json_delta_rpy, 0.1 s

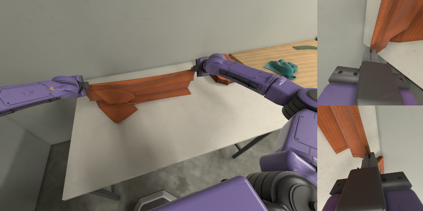R 701 -429 199, 78 -3 -62, 62 -3 78, 5. L 732 198 200, 79 -4 -61, -61 3 -79, 5. Base. Head -17 50. Camera 124 -23 648, 62 -19 -76, -30 -96 0

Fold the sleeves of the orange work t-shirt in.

{"right": {"position": {"x": -8.1, "y": 0.2, "z": -7.8}, "grip": 0.07}, "left": {"position": {"x": -7.8, "y": 0.0, "z": -7.6}, "grip": 0.07}}
